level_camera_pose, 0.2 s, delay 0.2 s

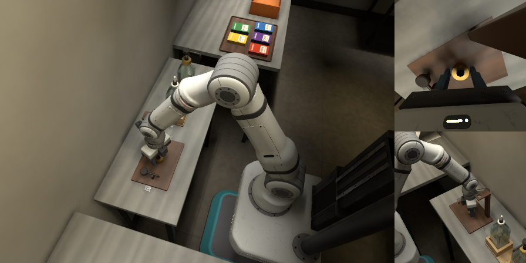R -114 919 482, 1 100 0, 63 -1 78, 48. Camera 948, 4 83 55, 100 -5 0
R471730370501600500563499578048

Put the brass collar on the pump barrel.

R472730370500600500563500578030
